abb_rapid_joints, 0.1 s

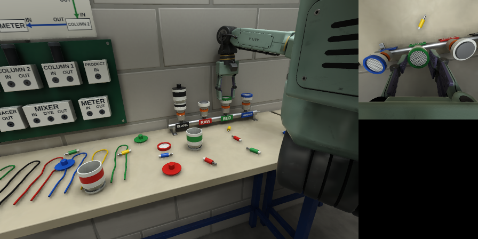R joints 59 108 -80 78 -75 103 -147, 770 -172 138, 0 0 -100, 19 98 0, 50. Torso joints 613. Base. Camera 109 229 316, 91 -24 -35, -28 -96 -7
MoveAbsJ [58.5,107.6,-80.4,77.6,-74.5,102.7,-147.0], vmax, fine, tool0;
g_MoveTo 49.9;
Set_torso [613.4];
Set_base [0.0,0.0,0.0];

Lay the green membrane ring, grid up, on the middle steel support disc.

MoveAbsJ [58.6,107.5,-80.5,77.8,-74.6,102.6,-146.9], vmax, fine, tool0;
g_MoveTo 66.1;
Set_base [0.0,0.2,0.0];
